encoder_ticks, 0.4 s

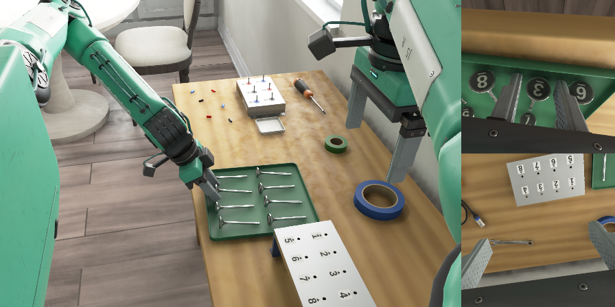R joints 109 10 -89 82 -72 97 -107, 576 46 372, 0 0 -100, 0 100 0, 110. L joints 22 85 -61 134 30 -49 61, 408 374 21, 47 -6 -88, 14 99 1, 37. Torso joints 606. Camera 302 -346 702, 16 77 -62, 98 -20 0
3284,2163,1037,2979,1223,3149,830,110,2296,3020,1355,3574,2389,1485,2742,37,606

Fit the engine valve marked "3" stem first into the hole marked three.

3284,2163,1037,2979,1223,3149,829,110,2297,3018,1355,3573,2392,1485,2739,0,606
